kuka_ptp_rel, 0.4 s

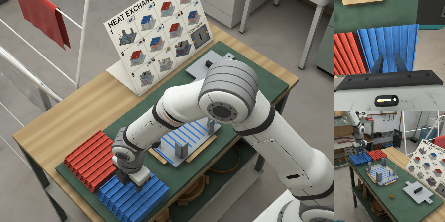R joints -31 36 112 0 31 116, 485 254 929, 1 0 -100, -100 -9 -1, 31. Torso joints 576. Base. Camera -12 539 2047, 46 -38 -80, -65 -76 -1

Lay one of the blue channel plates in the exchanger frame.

PTP_REL {A1 -0.08, A2 2.04, A3 -0.03, A4 -0.03, A5 -2.01, A6 0.11}
